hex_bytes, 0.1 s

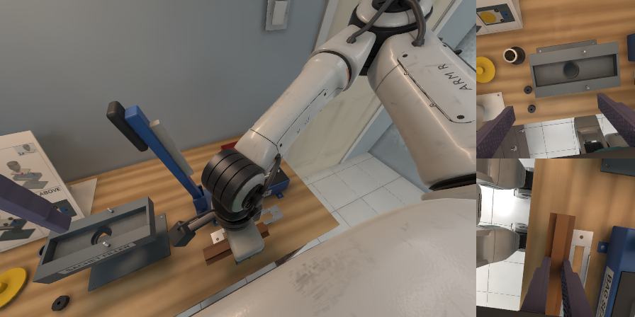R -7 420 116, 0 100 0, -40 0 92, 17. L -338 247 66, 0 100 0, 91 0 41, 128. Base. Head -24 47. Camera 518, 0 73 68, 100 0 0

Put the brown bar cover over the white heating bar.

7598D67DB800800800EA0800800800800800800000800800800800800
